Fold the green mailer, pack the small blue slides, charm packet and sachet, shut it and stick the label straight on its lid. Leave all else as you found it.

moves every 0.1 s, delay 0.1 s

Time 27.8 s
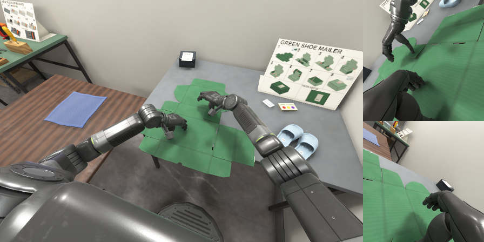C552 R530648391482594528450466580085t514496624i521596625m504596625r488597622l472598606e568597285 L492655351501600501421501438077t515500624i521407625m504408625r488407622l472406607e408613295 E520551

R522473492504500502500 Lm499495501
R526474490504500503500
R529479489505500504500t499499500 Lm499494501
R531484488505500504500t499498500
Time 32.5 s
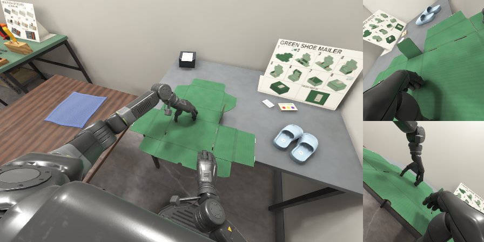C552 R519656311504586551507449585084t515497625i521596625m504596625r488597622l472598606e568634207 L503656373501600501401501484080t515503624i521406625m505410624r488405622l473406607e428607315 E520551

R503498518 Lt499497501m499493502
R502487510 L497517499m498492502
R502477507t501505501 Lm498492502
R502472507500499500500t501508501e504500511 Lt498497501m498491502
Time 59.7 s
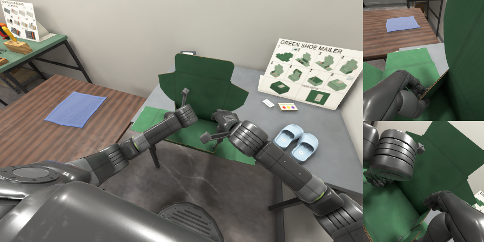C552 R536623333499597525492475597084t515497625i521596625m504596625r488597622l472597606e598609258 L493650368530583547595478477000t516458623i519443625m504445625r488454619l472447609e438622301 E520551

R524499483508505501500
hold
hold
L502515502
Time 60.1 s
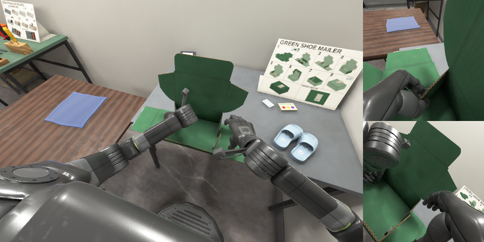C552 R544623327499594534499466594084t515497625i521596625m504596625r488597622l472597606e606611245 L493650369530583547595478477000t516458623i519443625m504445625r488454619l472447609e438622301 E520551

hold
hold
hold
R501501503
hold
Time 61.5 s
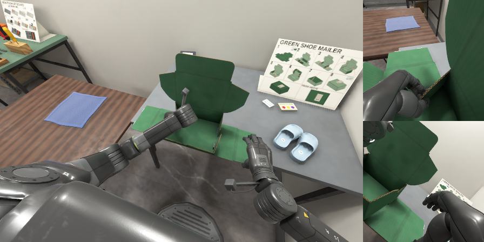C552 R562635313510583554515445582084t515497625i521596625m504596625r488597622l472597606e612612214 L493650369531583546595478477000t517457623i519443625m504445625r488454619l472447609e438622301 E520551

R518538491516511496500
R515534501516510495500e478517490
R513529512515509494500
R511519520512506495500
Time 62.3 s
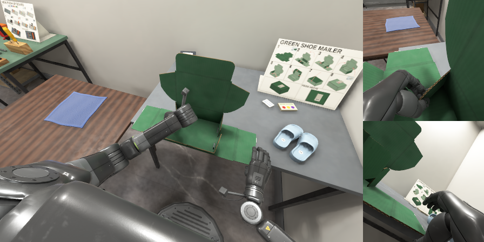C552 R575654318531557576523418553084t515497625i521596625m504596625r488597622l472597606e599622208 L493650369531583546595478477000t517457623i519443625m504445625r488454619l472447609e438622301 E520551

R501500507
hold
hold
hold
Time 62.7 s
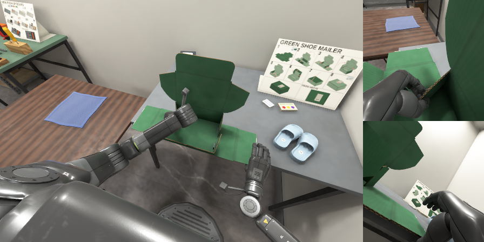C552 R576654321532556576522417551084t515497625i521596625m504596625r488597622l472597606e598623211 L493650369531583546595478477000t517457623i519443625m504445625r488454619l472447609e438622301 E520551

hold
hold
R499500501
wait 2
R500500502
hold
Re497501496
Re488506489
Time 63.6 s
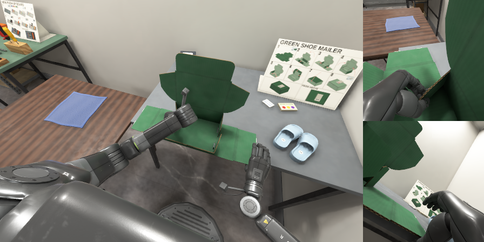C552 R576654321532556576522417551084t515497625i521596625m504596625r488597622l472597606e598623211 L493650369531583546595478477000t517457623i519443625m504445625r488454619l472447609e438622301 E520551

Re479510482
Re473512480
Re471511481
Re470510483
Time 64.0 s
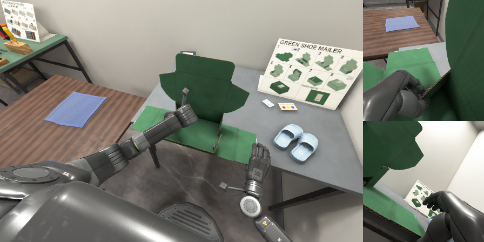C552 R576654321532556576522417552084t515497625i521596625m504596625r488597622l472597606e591626205 L493650369531583546595478477000t517457623i519443625m504445625r488454619l472447609e438622301 E520551

Re469509485
Re474507488
hold
hold
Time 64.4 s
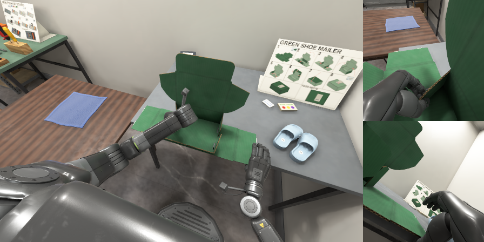C552 R576654321532556576522417552084t515497625i521596625m504596625r488597622l472597606e579630199 L493650369531583546595478477000t517457623i519443624m504445625r488454619l472447609e438622301 E520551

hold
hold
R501489501500500502500
R503478501500500504500
R504471501500500506500
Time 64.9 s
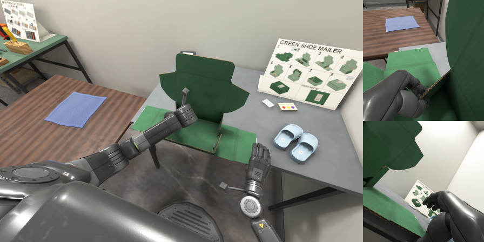C552 R576653321532556576523417551084t515497625i521596625m504596625r488597622l472597606e578630198 L493650369531583546595478477000t517457623i519443625m504445625r488454619l472447609e438622301 E520551

R504470502500500508500
R503466503500500511500
R501463505499500514500
R496464508497498516500
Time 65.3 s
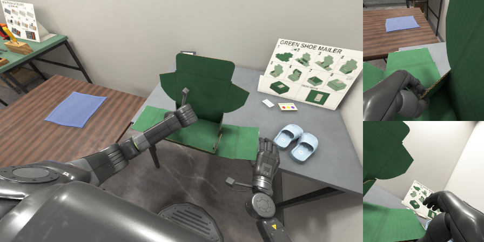C552 R577640321525559577532420551085t515496624i521596625m504596625r488597622l472597606e578630196 L493650369531583546595478477000t517457623i519443625m504445625r488454619l472447609e438622301 E520551

R491465511496496518500t500502500e520497516
R485468513495495518500t500503500e524496524
R481471514494494517500
R476473516493493517500
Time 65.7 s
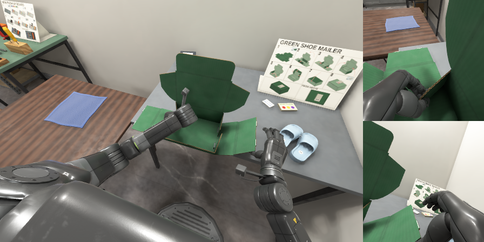C552 R573626324507567574548433556085t515496624i521596625m504596625r488597622l472597606e585629202 L493650369531583546595478477000t517457622i519443625m504445625r488454619l472447609e438622301 E520551

R472475518493493516500
R468481519493492513500
R466486519494492510500
R466493518496493508500t502501501e492502531
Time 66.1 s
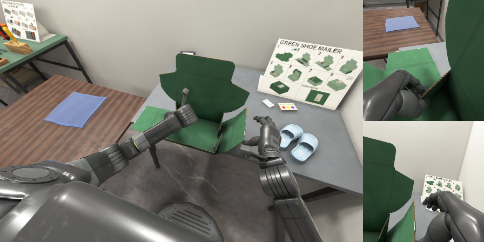C552 R562617330484572567554449567084t514498624i521596625m504596625r488597622l472597606e588629217 L493650369531583546595478477000t517457622i519443625m504445625r488454619l472447609e438622301 E520551

R467500517498494505500
R473510515499491503500
R480518513498488501500
R488525511498485499500t503498500
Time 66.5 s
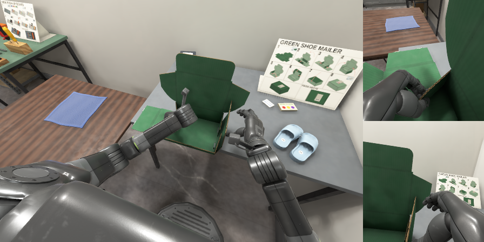C552 R548616336472573562550456575082t514499625i521596625m504596625r488597622l472597606e585630227 L493650369531583546595478477000t517457622i519443625m504445625r488454619l472447609e438622301 E520551

R492528508498485498500
R495522495498492496500
R494514482499501494500t504498500
R493507474501507493500t505497499
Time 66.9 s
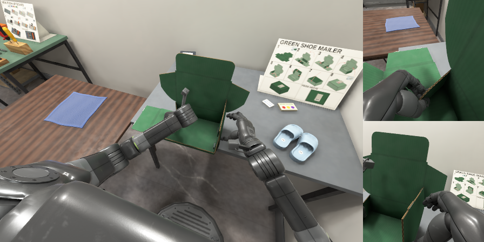C552 R544626337464576554534457584082t513499625i521596625m504596625r488597622l472597606e591626227 L493650369531583546595478477000t517457623i519443625m504445625r488454619l472447609e438622301 E520551

R494505472502509493500e479511471
R492507473504507492500
R489509475507505492500t499500500
R487510479508506493500t498501500
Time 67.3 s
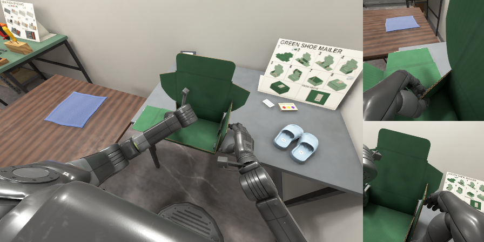C552 R542628325477578559537451579085t518496624i521597625m504596625r488597622l472597606e584630215 L493650369531583546595478477000t517457623i519443625m504445625r488454619l472447609e438622301 E520551

R486509483508508493500
R486507491507512494500i501499500
R487505497505516495500t499500500e454506490
R487505501505518496500e466505504
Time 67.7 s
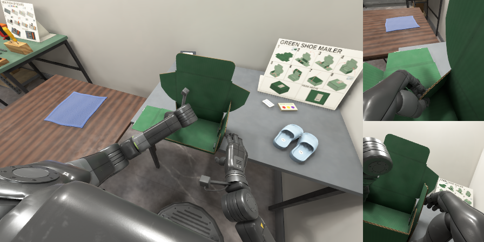C552 R537632318491572569540439569085t516497624i520598625m504596625r488597622l472597606e569633202 L493650369531583546595478477000t517457623i519443625m504445625r488454619l472447609e438622301 E520551

R488504502505517496500i501497501e479504513
R493502502503511498500e488503511 L502515501
R497500502501505499500e496501505
R500500502i501496500
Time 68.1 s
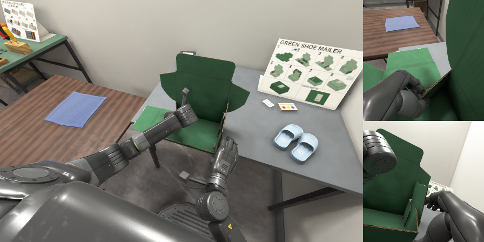C552 R534633318510567573551433555085t515497624i521598625m504596625r488597622l472597606e558635205 L493650369531583546595478477000t517457623i519444624m504445625r488454619l472447609e438622301 E520551

Ri501497500
R501501503
R502501508501499499500
R504502513503498497500
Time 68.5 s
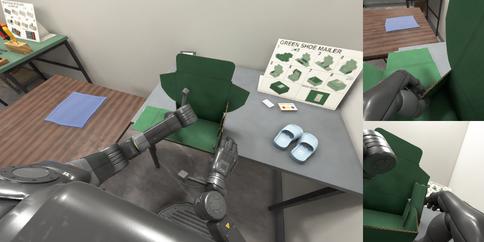C552 R534633318511567573551433554084t515497624i521596625m504596625r488597622l472597606e558635205 L493650369531583546595478477000t517457623i519444624m504445625r488454619l472447609e438622301 E520551

R505502517504498496500i501498501
R505502517503498496500i501499501
R506502517503498496500
R505503517503497496500i501500500
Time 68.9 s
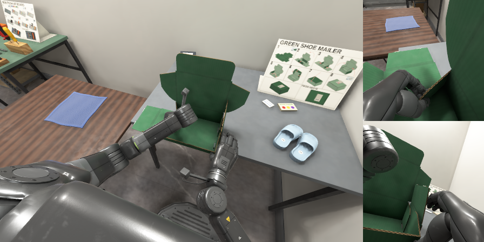C552 R536634324513563577547428551084t515496624i521594626m504596625r488597622l472597606e561636209 L493650369531583546595478477000t517457623i519444624m504445625r488454619l472447609e438622301 E520551

R503502514502493496500i501501500
R500502511501488496500t500501501
R498501508499484496500i501502500
R497501507498482495500t500502501
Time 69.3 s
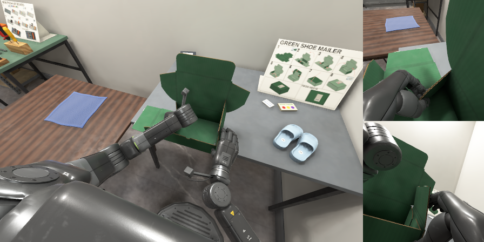C552 R537634328509560580538424553084t515496624i521595626m504596625r488597622l472597606e567635212 L493650369531583546595478477000t517457623i519444624m504445625r488454619l472447609e438622301 E520551

R496500506497480495500
R495500507497480495500t499504501i502500500m500499500r500496500l501497501e541488511
R493500508495481495500t499507501i501498500m500498500r500495500l501496502e541486517
R493501508492483494500
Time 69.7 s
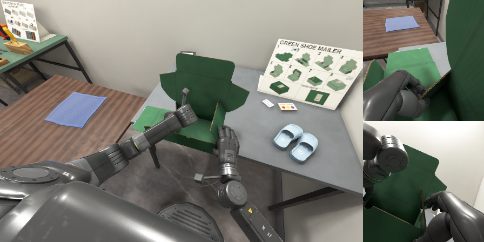C552 R535634330493562578518424562084t516497625i519596626m504596625r488596622l472596606e581631215 L493650369531583546595478477000t517457623i519444625m504445625r488454619l472447609e438622301 E520551

R493502508489484493500
R493503508488484493500
R492504509487485494500
R493504509486488494500
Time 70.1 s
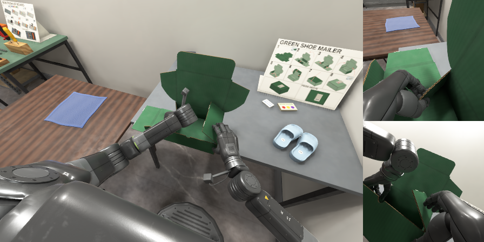C552 R532635331482572567497432573082t515498625i518595625m504595625r488592622l473593608e596624225 L493650369531583546595478477000t517457623i519443625m504445625r488454619l472447609e438622301 E520551

R494505509483491494500
R494507509481494493500
R495508510481496493500t500507501i502499501m500499500r500499500l500499500e509475542
R495509509480496493500t500506500i501499500
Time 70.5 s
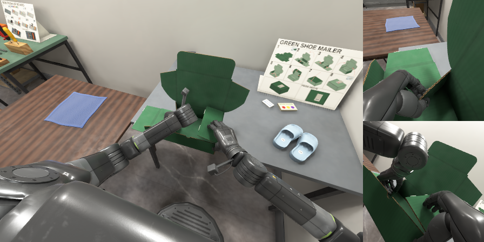C552 R531636333480584550484447583082t515497625i519594626m504595625r488592622l473593608e605614241 L493650369531583546595478477000t517457623i519444625m504445625r488454619l472447609e438622301 E520551

R496510509480497493500
R497511508480497493500t500507501
R497511506481497493500t500506501i500501500
R499510503483496494500t500505501
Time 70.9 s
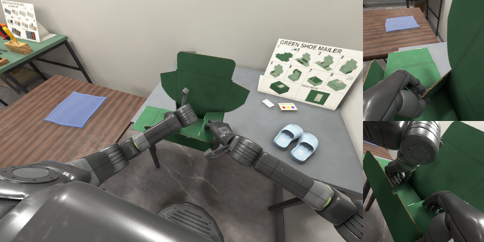C552 R529639335489596524475474593082t515496624i521593626m504594625r488595621l473592608e605605256 L493650369531583546595478477000t517457623i519444625m504445625r488454619l472447609e438622301 E520551

R502508497489491496500t500504501i500502500m500501500
R505506491495484498500t499502500 L502515500
R508505488499481500500
R509504489500480501500r500495501
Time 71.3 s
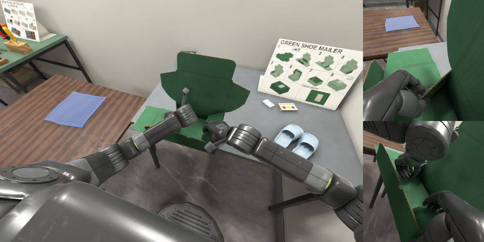C552 R530641333493599509462489592080t516499625i521595626m504594625r488596621l473592608e607599260 L493650369531583546595477477000t517457623i519444624m504445625r488454619l472447609e438622301 E520551

R508504494500480500500m500502500r500501501l499505498
R509505499500480500500t500498500i500502500l500503499
R509504502500480500500r500501500
R510503503500481500500
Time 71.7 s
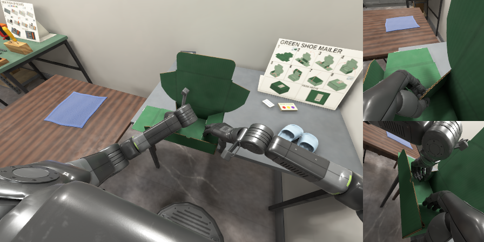C552 R533642330491599509437487577082t515499625i521595626m504596625r488598622l472595607e613593258 L493650369531583546595478477000t517457623i519444625m504445625r488454619l472447609e438622301 E520551

R509503505500480500500r499499500l500501500
R508503507500481501500l500502499
R507503508500481501500r499498501
R508504509500481501500
